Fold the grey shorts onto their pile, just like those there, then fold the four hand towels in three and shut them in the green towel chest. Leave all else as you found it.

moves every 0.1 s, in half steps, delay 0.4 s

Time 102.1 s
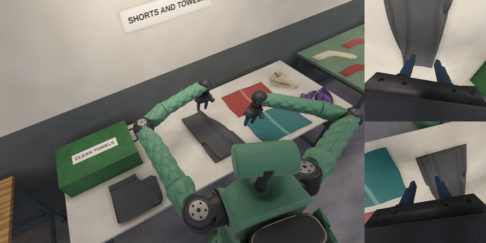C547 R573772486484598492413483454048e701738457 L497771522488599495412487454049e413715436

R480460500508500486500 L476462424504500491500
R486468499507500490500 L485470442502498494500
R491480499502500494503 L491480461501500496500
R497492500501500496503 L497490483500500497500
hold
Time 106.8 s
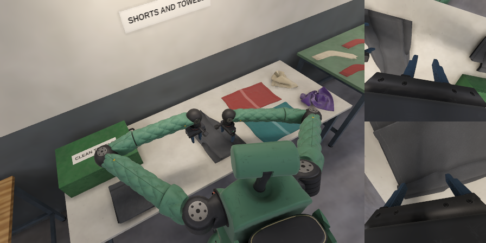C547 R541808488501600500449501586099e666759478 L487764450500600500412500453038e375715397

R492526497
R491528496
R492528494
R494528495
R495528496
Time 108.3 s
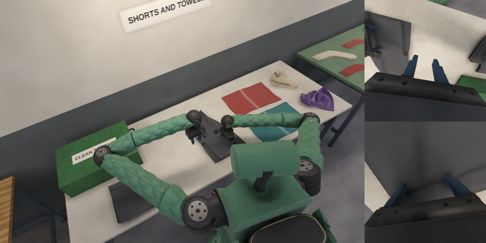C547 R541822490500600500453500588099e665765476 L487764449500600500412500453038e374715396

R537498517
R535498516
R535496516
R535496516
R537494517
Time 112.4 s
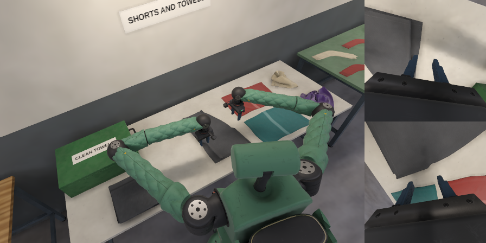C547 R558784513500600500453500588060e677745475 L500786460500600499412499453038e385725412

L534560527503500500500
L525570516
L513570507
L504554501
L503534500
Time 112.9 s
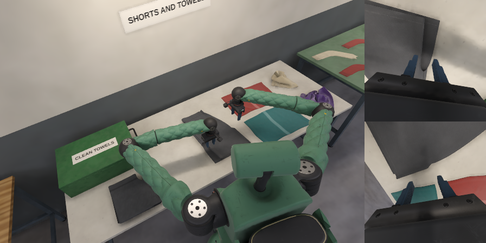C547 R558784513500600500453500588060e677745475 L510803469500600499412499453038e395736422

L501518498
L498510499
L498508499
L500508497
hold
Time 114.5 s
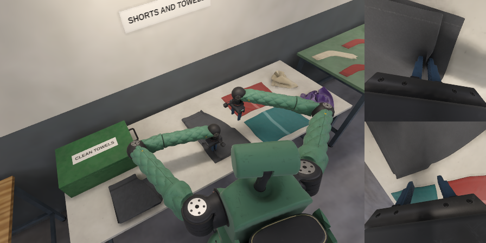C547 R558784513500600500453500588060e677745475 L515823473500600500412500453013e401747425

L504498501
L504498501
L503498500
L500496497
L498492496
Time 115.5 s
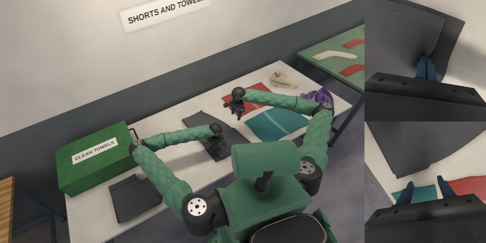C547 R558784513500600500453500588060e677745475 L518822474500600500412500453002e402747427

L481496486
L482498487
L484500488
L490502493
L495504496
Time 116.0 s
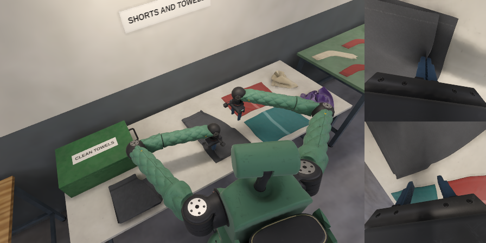C547 R558784513500600500453500588060e677745475 L514820471500600500412500453002e398746423

hold
hold
hold
L498496496
L496494495
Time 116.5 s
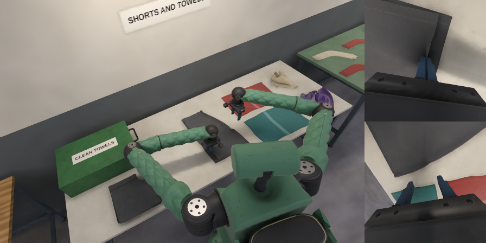C547 R558784513500600500453500588060e677745475 L511821469500600500412500453002e397746422

L492492494
L489490492
L489494492
L489500492
L490502493
L494502495500500500510
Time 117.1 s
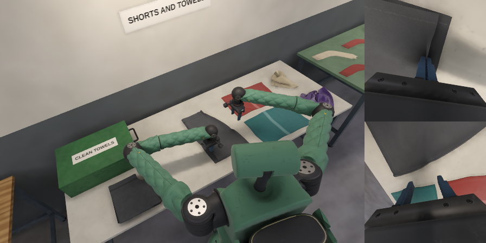C547 R558784513500600500453500588060e677745475 L510820469500600500412500453002e395746421

L494500495500500500507
L492498494500500500516
L490498493
L490498493500500500520
L490498493e497496498
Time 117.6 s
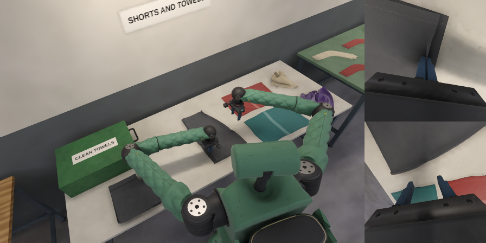C547 R558784513500600500453500588060e677745475 L508821468500600500412500453004e394746419

L492494494500500500503
L494484498
L494472501500500500509
L492448504
L490430507500496500500
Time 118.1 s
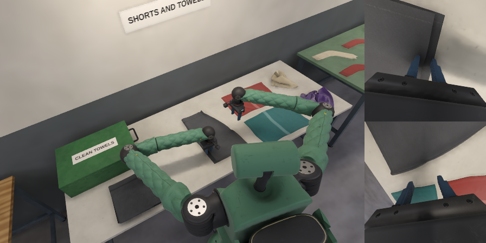C547 R558784513500600500453500588060e677745475 L506821467500600500412500453029e392745418

L487440508500484500500
L484462508500470500503
L483474510500464500500
L482474511500464500500
L483474510500464500500
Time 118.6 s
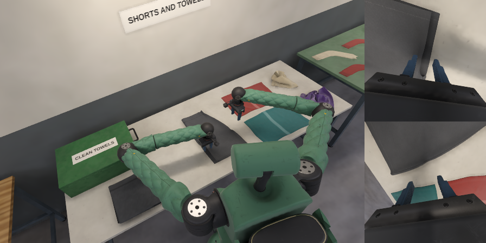C547 R558784513500600500453500588060e677745475 L504811468500600500412500452041e390739417

L483472510502462501504
L483472510502464501500
L484474508500464500500e495490496
L481474509500464500500
L481474509500464500503
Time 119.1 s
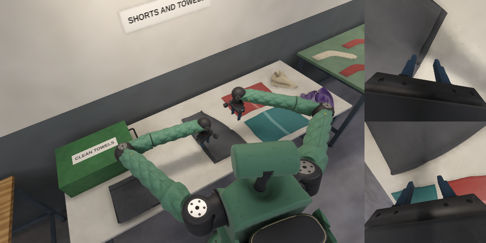C547 R558784513500600500453500588060e677745475 L499802471500600499434500425048e388736414

L483474510501464498500
L483474510500464500500
L481474509500464500500
L484472508502464501504
L483472510502464501500
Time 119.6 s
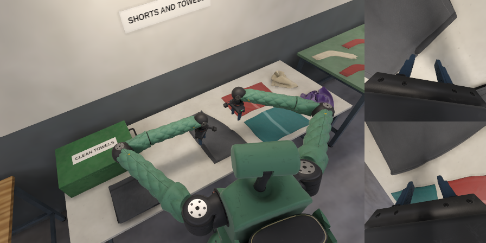C547 R558784513500600500453500588060e677745475 L495796474500600500460499408051e386733413

L483472510500464500500
L481476509500464500500
L481476509500464500503e498490499
L483474510500464500500
L483472510500464500500
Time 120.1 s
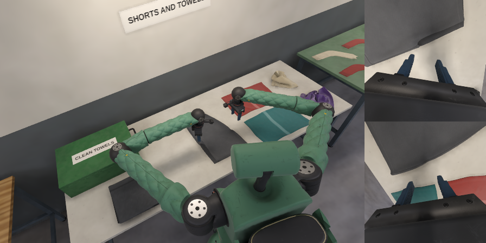C547 R558784513500600500453500588060e677745475 L490789478500600500497500400055e384730410

L483472510500464500500
L484474508500466500500
L486480505502474501500
L492488501502484501503
hold
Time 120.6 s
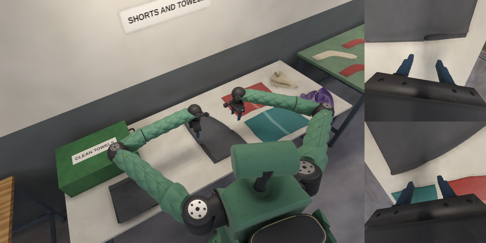C547 R558784513500600500453500588060e677745475 L486782481500600499531499405058e383727409

L498496499
hold
hold
hold
hold
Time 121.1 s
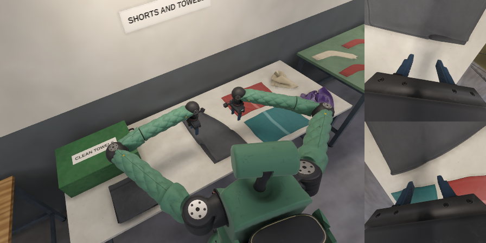C547 R558784513500600500453500588060e677745475 L484779482500600500547500412061e382726408

R494504498 L503506500
R489514502500500500503 L508518503501500498503
R479532505 L516538512
R471546509500500500506 L521554518500500500504
R469554509 L525564520
R467554508 L526562519e531530532
R467554508 L524562518
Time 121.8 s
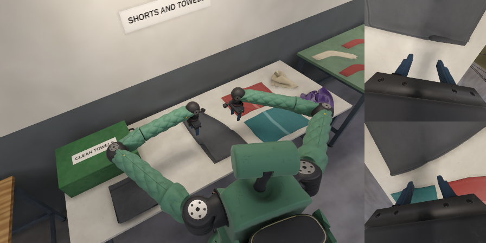C547 R556787514500600500453500588063e675747476 L485782484500600500547500412064e383728410

R468552506502500501504 L524558518501500498504
R471552506 L524562518
R474552506e466526510 L523562516
R480558500e470524508 L515566511
R490558497 L505566504
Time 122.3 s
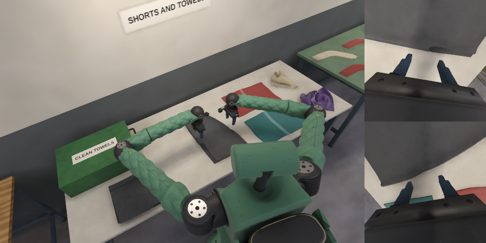C547 R548802517500600499453501588070e667754479 L492799490500600500547500412070e390736417

R496542495 L501550498
R498524496 L501528496
R498514496 L500516497
R497512498 L500512497
R498510499 L500510497
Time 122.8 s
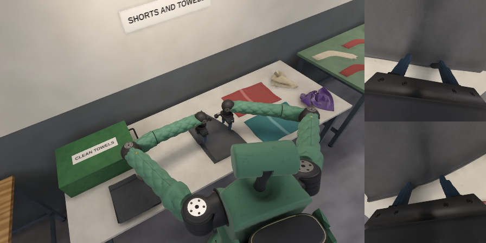C547 R543818518500600500453500588070e664760479 L496817493500600499547499412070e395745420

R498510499 L498512499
hold
R500500497 L500500497
R500498497501500498490 L500500497500500500490
hold
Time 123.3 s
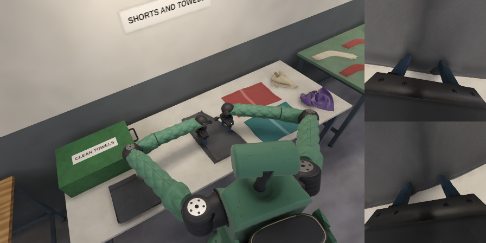C547 R543822518500600500453500588070e663762479 L496822493500600500547500412070e395748420

R498498499500500500500
hold
hold
R500498497500500500490 L498498496500500500490
R500498497500500500490 L498498496500500500490
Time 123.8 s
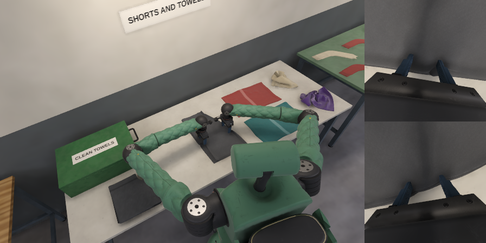C547 R543823518500600500453500588060e663762479 L496823493500600500547500412060e395748420

hold
hold
R498498499500500500490 L498500499500500500490
R498498499500500500490 L498500499500500500490
R500498497501500498496 L500498497500500500503
R500498497501500498503
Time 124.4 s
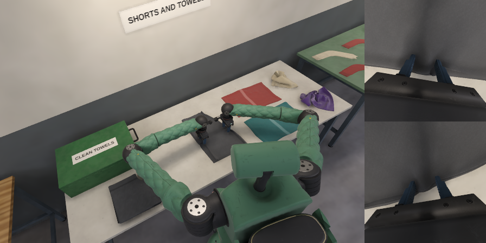C547 R543823518500600500453500588050e663762479 L496823493500600500547500412050e395748420

hold
R500498497500500500490 L498500496500500500490
R500498497500500500490
R498498499500500500490
hold
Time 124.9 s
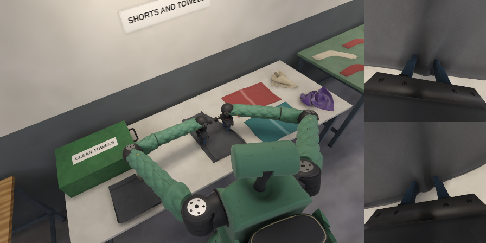C547 R543823518500600500453500588043e663762479 L496823493500600500547500412044e395748420

hold
R500498497502500501490 L498498499500500500490
R500498497502500501490 L500498497500500500490
R500498497500500500490 L500500497
hold
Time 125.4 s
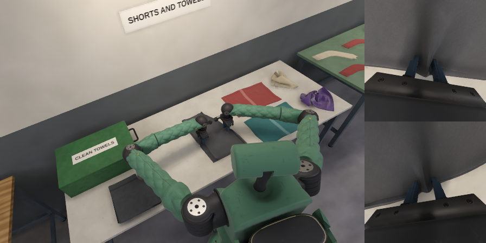C547 R543823518500600500453500588033e663762479 L496823493500600500547500412034e395748420

hold
R498498499500500500490 L500498497500500500490
R498498499500500500490 L500498497500500500490
R500498497501500498503 L500500497500500500490
hold
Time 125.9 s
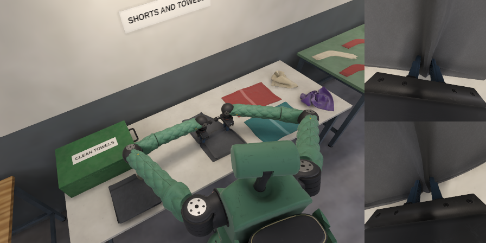C547 R543823518500600500453500588024e663762479 L496823493500600500547500412024e395748420

hold
R498498499500500500491 L498500499500500500492
L498500499500500500492
L497500498
hold
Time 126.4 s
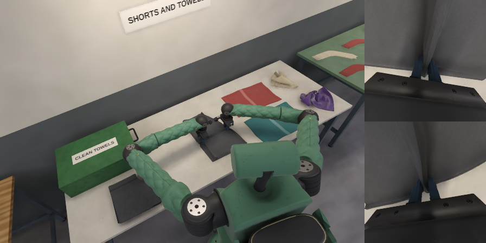C547 R543823518500600500453500588017e663762479 L496823493500600500547500412016e395748420

R500500497500500500495 L497500498500500500495
R500500497500500500495
hold
hold
hold
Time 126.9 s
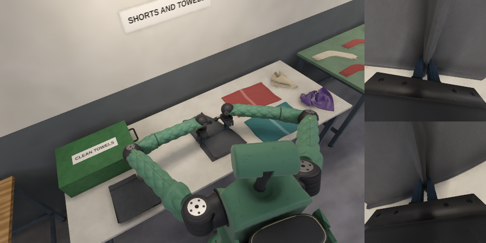C547 R543823518500600500453500588009e663762479 L496823493500600500547500412011e395748420

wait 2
R500494497 L500494497
R500486497 L500486497
R500472497 L497474498
R500460497 L497462498
R500454497 L500454497
R500454497 L500452497
R500454497 L500454497
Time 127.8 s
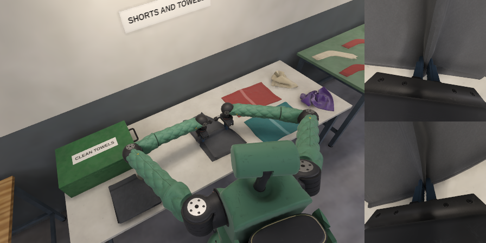C547 R543820518500600500453500588006e663761479 L496820493500600500547500412010e395747420

R500456497 L498458499
R498468499 L498468499
R498478499 L500478497
hold
hold
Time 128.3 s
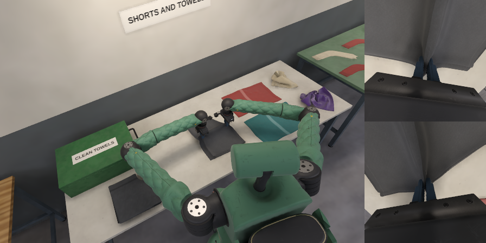C547 R543809518500600500453500588006e663756480 L496809493500600500547500412010e394741420

hold
hold
R500488497 L498488496
R500478497 L498478496
R500462497 L498462499
R500450497 L500452497
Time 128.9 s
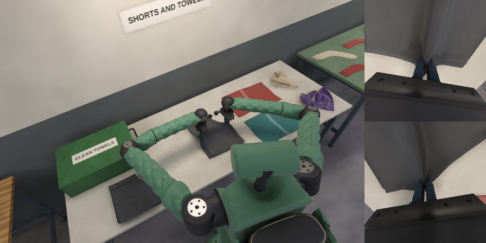C547 R543807518500600500453500588006e663755480 L496807493500600500547500412010e394740420

R498442499 L500444497e504472508
R498440499 L498440496
R500442497 L497442498
R500442497 L498444499
R500442497e489476509 L498442499
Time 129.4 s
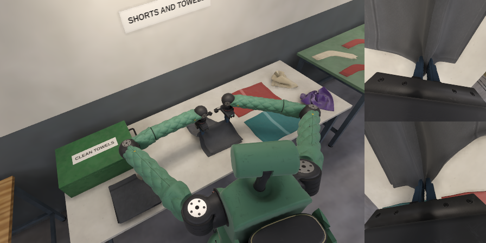C547 R543797518500600500453500588006e663752481 L496797493500600500547500412010e393735420

R500446497e489476509 L498446496
R500456497 L498456496
R500474497 L500474497
R500484500 L498486499
hold
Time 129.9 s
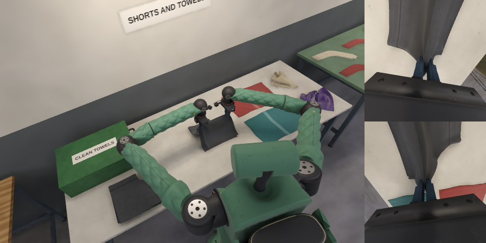C547 R543784518500600500453500588006e663747483 L496784493500600500547500412010e393729421

hold
L498496496
hold
hold
hold
R498488499 L498488499
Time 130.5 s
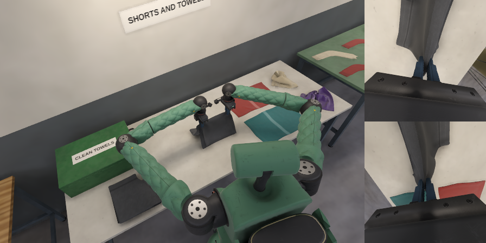C547 R543779518500600500453500588006e663744483 L496779493500600500547500412010e393725421

R498478499 L498478499
R498462499 L497460498
R497446498 L497446498
R497440498 L498440499
R497438500e487460511 L497440500
R499440502e490446510 L497442500
R499438502e489454509 L498440499
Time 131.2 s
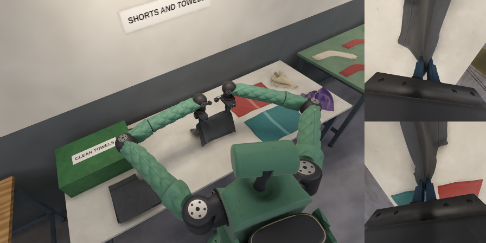C547 R543772518500600500453500588006e662741484 L496772493500600500547500412010e393722421

R498440499e487472508 L498440499
R498442499 L497442500
R497456500e490462507 L497458498
R498470499e493460503 L497470498
Re496480502 L497484498
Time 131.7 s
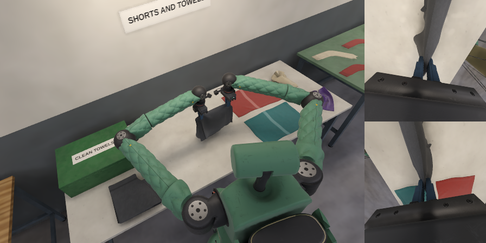C547 R543757519500600500453500588006e661729485 L495756494500600500547500412010e394714421

R498494496
hold
hold
hold
R500494497
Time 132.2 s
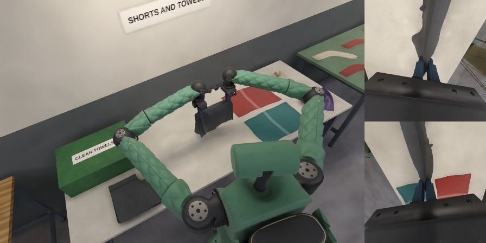C547 R543750519500600500453500588006e661722485 L495750494500600500547500412010e394711421

hold
hold
hold
hold
B499504500
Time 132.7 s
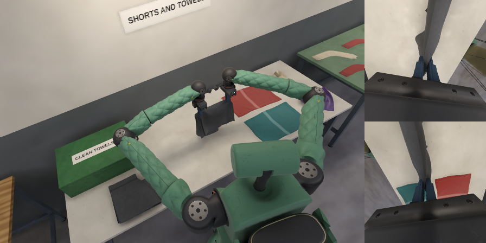C547 R542750519500600500453500588006e661721485 L495750494500600500547500412010e394711421

B495510502
B491518504
B488526505
B485533506
B482540509
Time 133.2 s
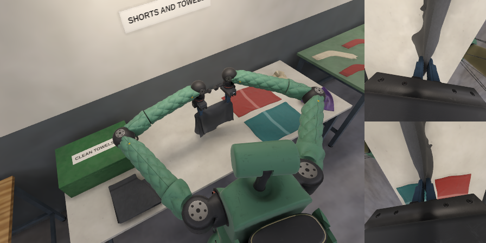C547 R542751519500600500453500588006e660721485 L495751494500600499547500412010e393711420

B479545510
B476550511
B474555512
B472558512
B471561513
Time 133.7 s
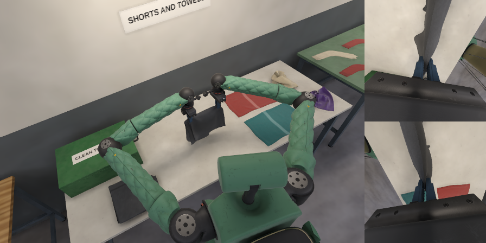C547 R522750505500600500451500587006e644721476 L476750479500600500549500413010e378711405

B470564514
B470565514
B470564514
B470563514
B471560513
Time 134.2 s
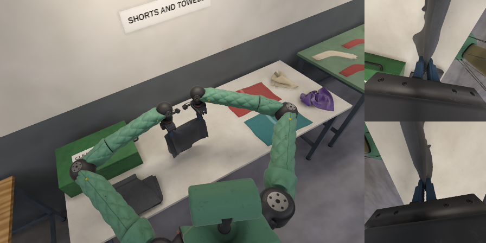C547 R490750480500600500447500585006e614721457 L445750452500600500553500415010e352711374

B472558513
B474555512
B477550511
B480544510
B482538508
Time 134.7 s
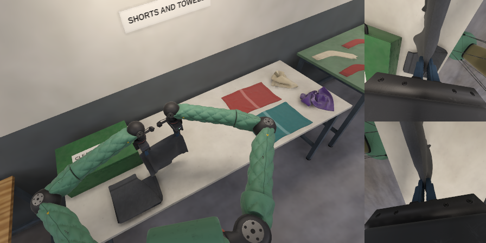C547 R455750451500600500443500582006e580721434 L411750420500600500557500418010e323711338

B485532507
B489524505
B492516503
B496509502
hold
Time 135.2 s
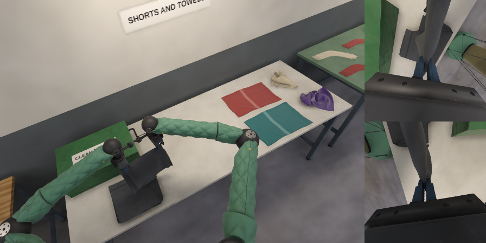C547 R429750427500600500440500580006e552721413 L387750395500600500560500420010e300711306

hold
hold
hold
hold
hold
